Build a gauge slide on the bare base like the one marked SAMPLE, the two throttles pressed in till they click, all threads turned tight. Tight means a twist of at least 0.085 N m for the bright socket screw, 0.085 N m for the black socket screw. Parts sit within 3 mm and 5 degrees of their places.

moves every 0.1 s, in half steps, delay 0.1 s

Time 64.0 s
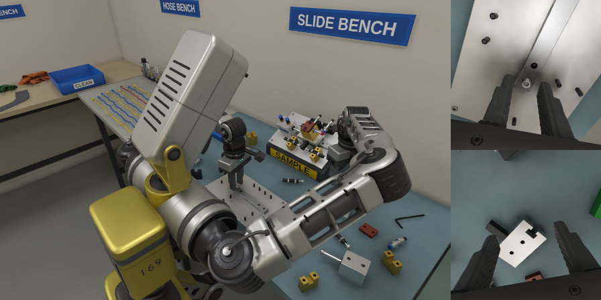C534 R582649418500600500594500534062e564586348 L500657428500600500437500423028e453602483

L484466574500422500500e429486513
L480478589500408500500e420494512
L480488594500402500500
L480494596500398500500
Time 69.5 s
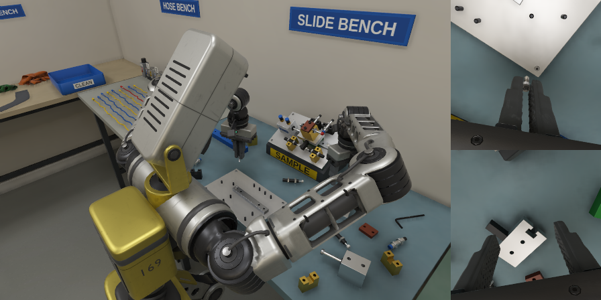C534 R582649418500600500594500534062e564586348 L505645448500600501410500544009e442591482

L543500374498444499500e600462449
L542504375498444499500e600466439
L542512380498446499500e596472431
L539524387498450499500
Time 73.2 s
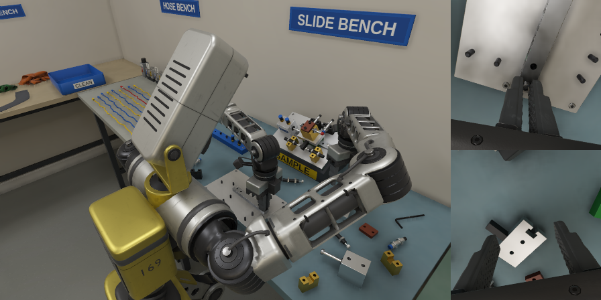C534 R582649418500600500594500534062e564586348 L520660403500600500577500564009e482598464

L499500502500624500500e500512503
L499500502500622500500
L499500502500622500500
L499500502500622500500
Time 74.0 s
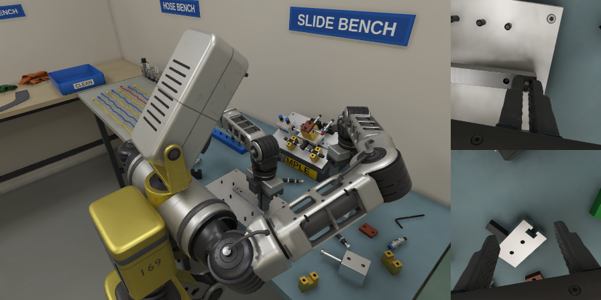C534 R582649418500600500594500534062e565586348 L520660403500600499545500411009e482605465

L500500503501622498500e501504498
L502500501500622500500
L502500501502622501500
L502500501501614498500
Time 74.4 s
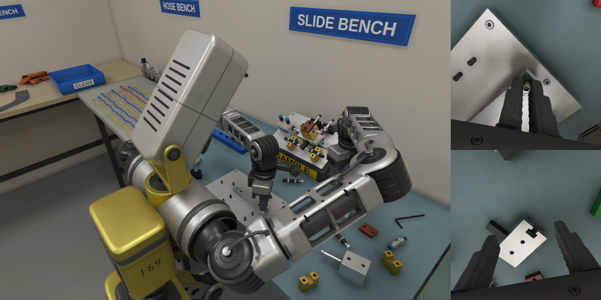C534 R582649418500600500594500534062e564586348 L520660403500600499459499409009e482607465

L502500501501574498500
hold
hold
L502500501500500500500
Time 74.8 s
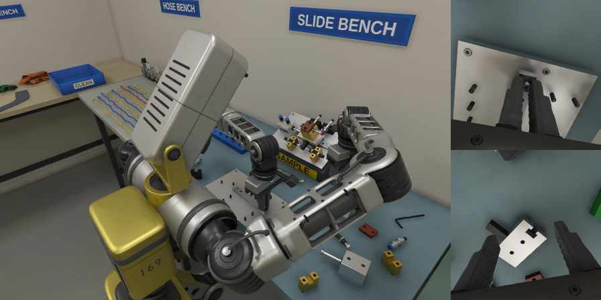C534 R582649418500600500594500534062e564586348 L520660403500600500424500435009e483608465

hold
hold
L502500501500500500510
L502500501500500500506
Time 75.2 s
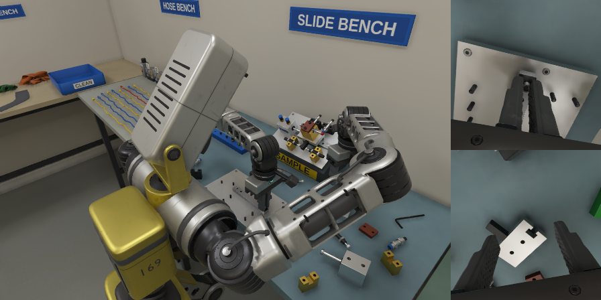C534 R582649418500600500594500534062e564586348 L520660403500600500424500435009e483608465

L500500500500490500500
L498500499500450500500
L498500499500406500500
L500500500500382500500
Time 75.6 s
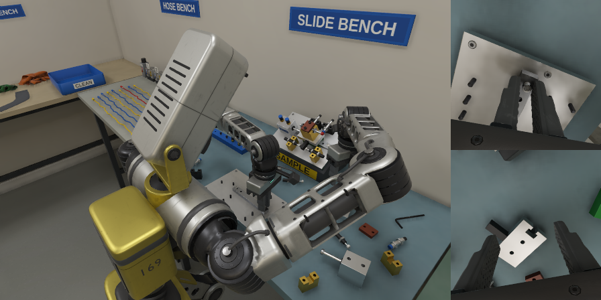C534 R582649418500600500594500534062e564586348 L520660403500600500442500419015e483608465

L500500500500378500500e498482499
L500498500500378500500
L500498500500378500500
L500500500500378500500
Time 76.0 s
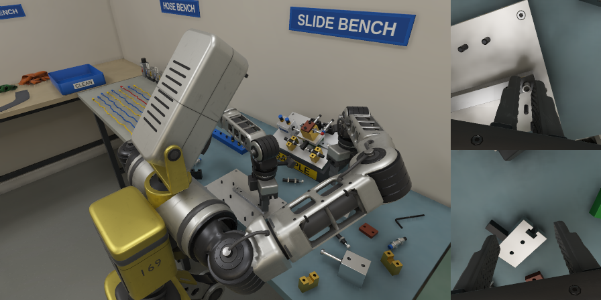C534 R582649418500600500594500534062e564586348 L520660403500600500526500403015e482605465

L500500500500378500500
L500500500500376500500
L500500500500376500500
L500500500500378500500
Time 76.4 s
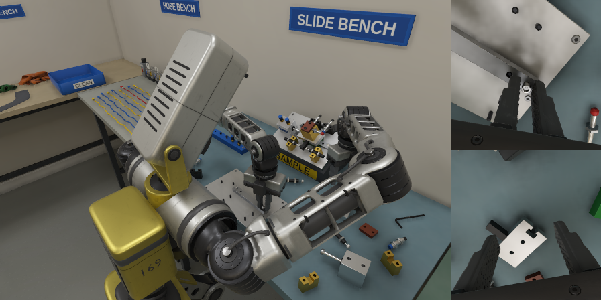C534 R582649418500600500594500534062e564586348 L520660403500600500592500460015e482603465

L500500500500378500500e497480498
L500500500500378500500
L500500500500378500500
L501498498501378498500
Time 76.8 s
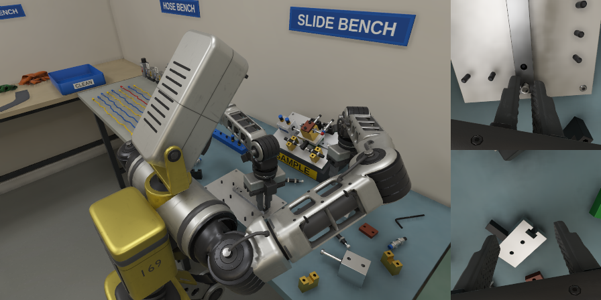C534 R582649418500600500594500534062e564586348 L520660403499600500589500546015e482599464

L500498500500378500500
L498500499500378500500
L500500500500378500500
L500500500500378500500
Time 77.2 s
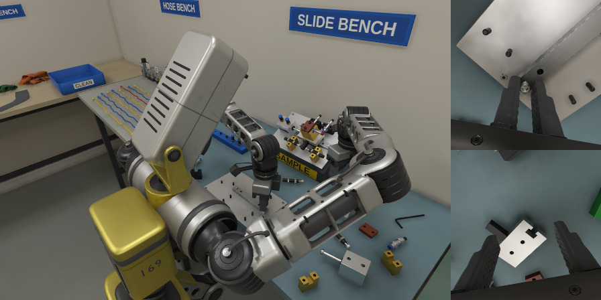C534 R582649418500600500594500534062e564586348 L520659403500600500520500598015e481596464

L500500500500376500500
L500500500500376500500
L500500500500378500500e497470490
L500500500500378500500
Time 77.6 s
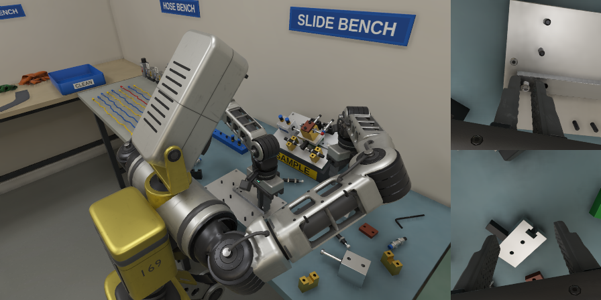C534 R582649418500600500594500534062e564586348 L520660403500600500436500577015e481593463

L500498500500378500500
L498500499500378500500
L500500500500386500500
L501500498500428500500
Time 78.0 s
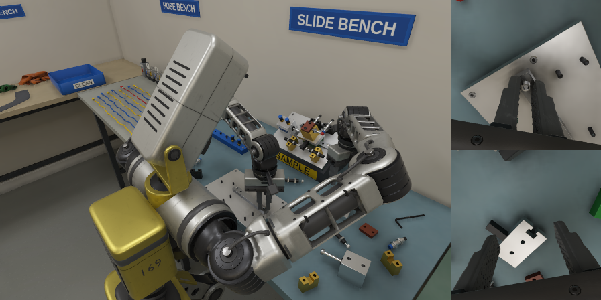C534 R582649418500600500594500534062e564586348 L520659403500600500400500499015e480586461

L500500500500472500500
L500500500
hold
L500500500500500500486
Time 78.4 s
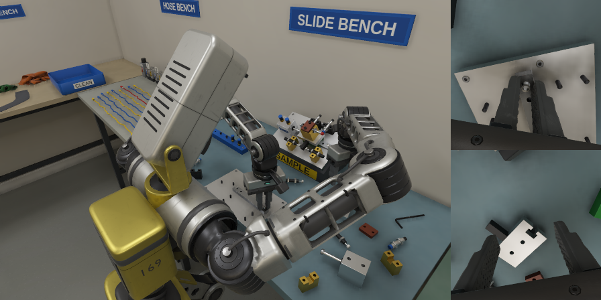C534 R582649418500600500594500534062e564586348 L520659403500600500403500477015e480584460

L500500500
hold
hold
L500500500500510500500
L500500500500550500500
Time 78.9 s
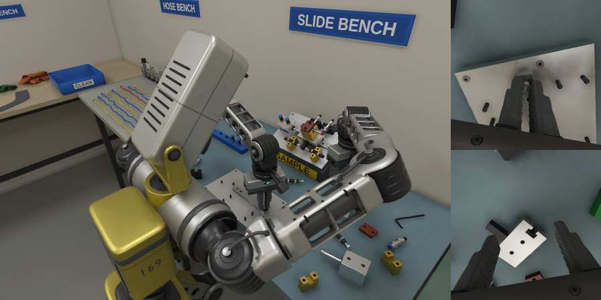C534 R582649418500600500594500534062e564586348 L520659403500600500403500477009e480585460

L500500500500594500500
L500500500500618500500
L500500500500622500500
L500500500500622500500
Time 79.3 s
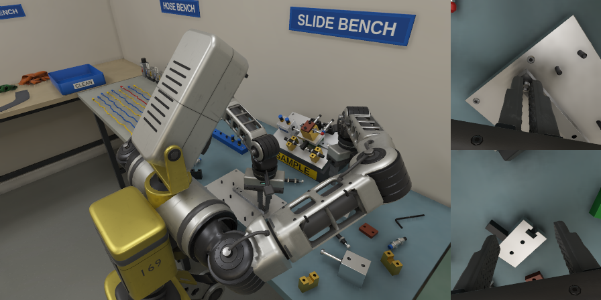C534 R582649418500600500594500534062e564586348 L520659403500600500406500534009e480588461

L500500500500622500500
L500500500500622500500
L500500500500622500500
L500500500500622500500e502514504
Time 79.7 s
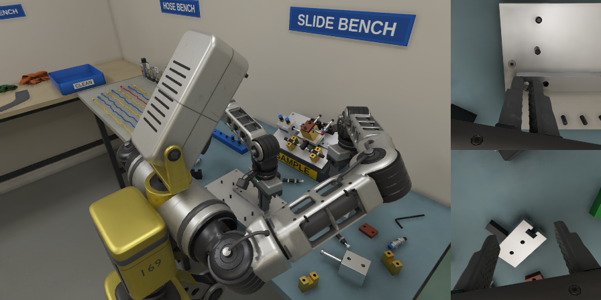C534 R582649418500600500594500534062e564586348 L520659403500600500467500594009e481594463

L500500500500622500500
L499500502500622500500
L499500502500622500500
L499500502500622500500
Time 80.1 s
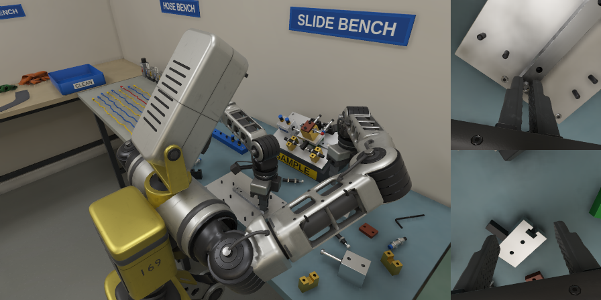C534 R582649418500600500594500534062e564586348 L520659403500600500552500585009e482597464

L499500502500624500500
L499500502500624500500
L499500502500622500500
L499500502500622500500e500506500
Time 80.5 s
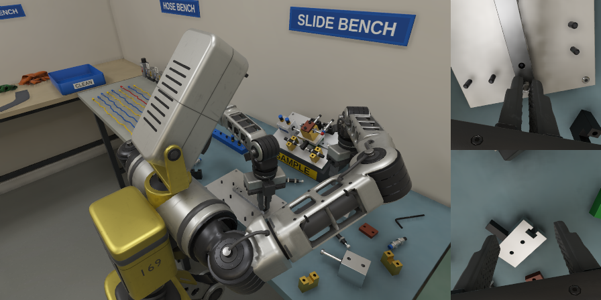C534 R582649418500600500594500534062e564586348 L520659403500600500599500512009e482601464

L500500500500622500500
L500500500500622500500
L500500500500622500500
L500500500500622500500
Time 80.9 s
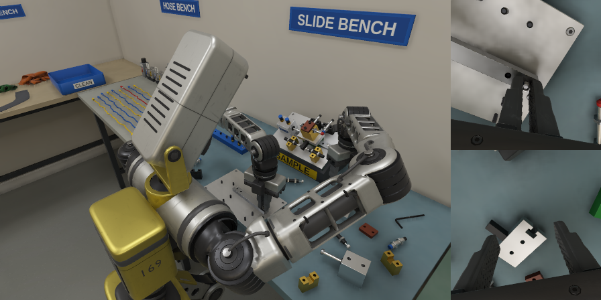C534 R582649418500600500594500534062e564586348 L520660403500600500572500431009e482604465

L500500500500622500500
L500500500500622500500
L500500500500624500500e500502500
L500500500500624500500
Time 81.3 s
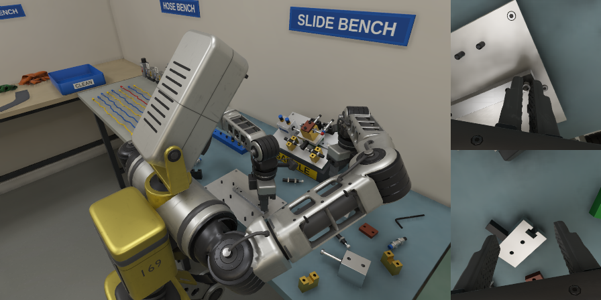C534 R582649418500600500594500534062e564586348 L520660403500600500492500400009e483607465

L500500500500614500500
L500500500500572500500
L500500500500528500500
hold
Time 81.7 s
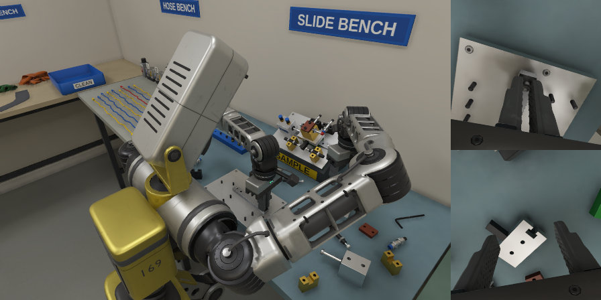C534 R582649418500600500594500534062e564586348 L520660403500600500426500433009e483608465

hold
L500500500500500500510
L500500500500500500505
L500500500500492500500
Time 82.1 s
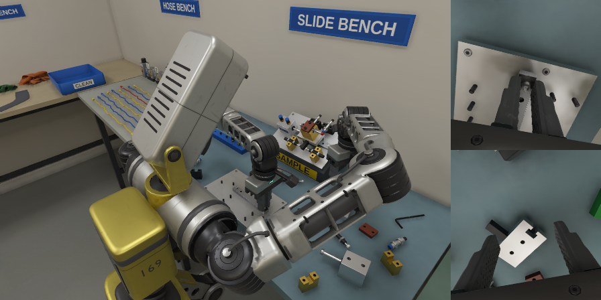C534 R582649418500600500594500534062e564586348 L520660403500600500424500435019e483608465

L500500500500450500500
L500500500500404500500
L500500500500382500500
L500500500500378500500
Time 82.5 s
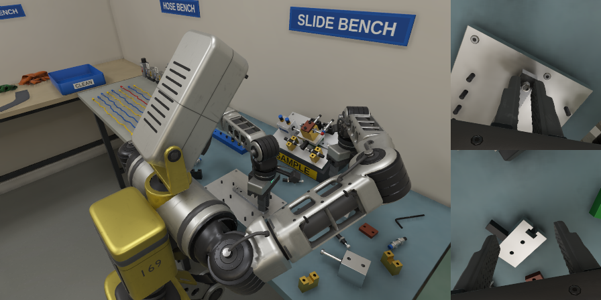C534 R582649418500600500594500534062e564586348 L520660403500600500451500413014e483607465

L500500500500378500500
L500500500500378500500
L500500500500378500500
L500500500500378500500e497482500
